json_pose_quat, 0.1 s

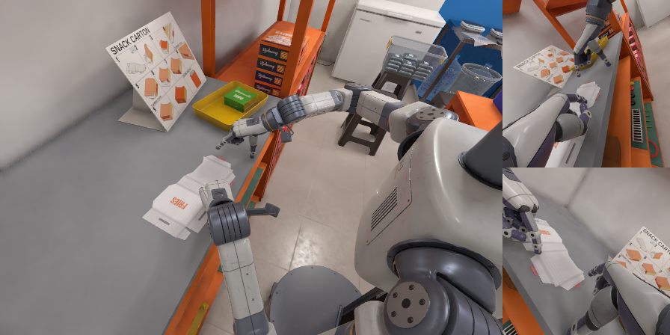R 537 -128 35, 23 13 -97, 84 47 26, 71, tips 15 -12 123, 16 105 123, 6 43 74, -10 41 66, -21 39 59. L 475 63 9, 17 -19 -97, -64 72 -25, 0, tips 33 -78 95, 29 -110 122, 5 -40 64, -10 -37 59, -22 -38 55. Base. Camera 282 397 579, 24 -65 -72, -88 -45 11
{"right": {"position": [0.537, -0.128, 0.035], "rotation": [0.066, 0.502, 0.855, 0.114], "gripper": 0.071, "thumb": [0.015, -0.012, 0.123], "index": [0.016, 0.105, 0.123], "middle": [0.006, 0.043, 0.074], "ring": [-0.010, 0.041, 0.066], "little": [-0.021, 0.039, 0.059]}, "left": {"position": [0.475, 0.063, 0.009], "rotation": [0.046, -0.354, 0.926, -0.120], "gripper": 0.000, "thumb": [0.033, -0.078, 0.095], "index": [0.029, -0.110, 0.122], "middle": [0.005, -0.040, 0.064], "ring": [-0.010, -0.037, 0.059], "little": [-0.022, -0.038, 0.055]}, "base": [0.000, 0.000, 0.000]}

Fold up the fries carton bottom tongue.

{"right": {"position": [0.536, -0.125, 0.037], "rotation": [0.066, 0.504, 0.854, 0.114], "gripper": 0.050, "thumb": [0.015, 0.003, 0.123], "index": [0.015, 0.087, 0.121], "ring": [-0.010, 0.040, 0.065]}, "left": {"position": [0.479, 0.062, 0.011], "rotation": [0.045, -0.340, 0.932, -0.119], "index": [0.029, -0.109, 0.122], "little": [-0.022, -0.038, 0.054]}}
